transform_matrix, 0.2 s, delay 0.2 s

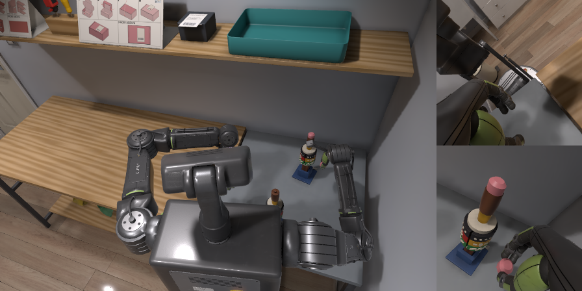R 529 -338 942, 6 16 -98, 94 -34 0, 19, tips 16 31 124, 24 65 125, 6 66 125, -10 43 56, -22 41 51. L 371 53 992, 25 -7 -97, 93 -25 26, 41, tips 15 -19 124, 23 -74 125, 6 -75 125, -10 -40 66, -22 -39 59. Base. Camera -271 -110 1889, 67 17 -72, 14 -98 -11
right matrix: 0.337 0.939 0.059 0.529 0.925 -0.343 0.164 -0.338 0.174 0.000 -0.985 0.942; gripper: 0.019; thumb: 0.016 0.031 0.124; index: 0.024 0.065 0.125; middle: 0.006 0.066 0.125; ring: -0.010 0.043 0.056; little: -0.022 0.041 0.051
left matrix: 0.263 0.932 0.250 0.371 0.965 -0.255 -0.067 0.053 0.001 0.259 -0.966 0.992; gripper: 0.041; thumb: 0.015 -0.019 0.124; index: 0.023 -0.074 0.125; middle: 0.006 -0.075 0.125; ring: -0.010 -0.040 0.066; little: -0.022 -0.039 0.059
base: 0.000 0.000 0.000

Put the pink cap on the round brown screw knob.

right matrix: 0.340 0.939 0.058 0.532 0.924 -0.344 0.166 -0.340 0.176 -0.003 -0.984 0.940; gripper: 0.004; thumb: 0.017 0.040 0.121; index: 0.023 0.060 0.124; middle: 0.006 0.061 0.124; little: -0.021 0.041 0.051
left matrix: 0.263 0.932 0.248 0.373 0.965 -0.255 -0.066 0.051 0.002 0.256 -0.967 0.992; gripper: 0.040; thumb: 0.016 -0.019 0.124; index: 0.024 -0.074 0.125; little: -0.021 -0.039 0.059
base: -0.012 0.011 -0.016
